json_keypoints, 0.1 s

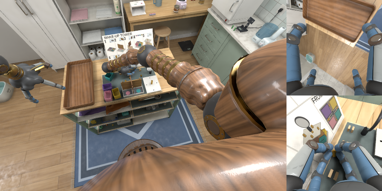R 784 -251 897, 19 -81 -56, -78 22 -59, 15, tips 0 -17 176, 15 0 175, 3 18 176, -18 -3 176. L 664 353 1161, 40 3 -91, -52 -81 -26, 195, tips 0 110 179, 110 0 179, 0 -110 179, -110 0 179. Camera 64 -23 1729, 44 -19 -88, -40 -91 0
{"right": {"points": [761.6, -153.3, 964.1, 797.9, -254.4, 907.8, 770.4, -246.6, 887.1], "thumb": [0.0, -17.1, 175.6], "index": [14.6, 0.1, 174.8], "middle": [2.7, 17.8, 176.4], "ring": [-18.4, -3.0, 176.4]}, "left": {"points": [615.8, 348.9, 1270.6, 608.5, 264.8, 1133.2, 720.3, 440.4, 1188.6], "thumb": [0.0, 109.7, 178.8], "index": [109.8, 0.0, 178.8], "middle": [0.0, -109.7, 178.8], "ring": [-109.8, 0.0, 178.8]}}

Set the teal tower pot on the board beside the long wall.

{"right": {"points": [762.2, -155.7, 968.7, 796.0, -252.8, 904.8, 771.5, -244.8, 887.3], "thumb": [0.0, -17.6, 175.7], "index": [14.9, 0.1, 174.5], "middle": [0.0, 14.6, 174.5], "ring": [-14.8, 0.0, 174.8]}, "left": {"points": [615.9, 349.0, 1270.4, 608.5, 264.9, 1133.0, 720.4, 440.4, 1188.5]}}
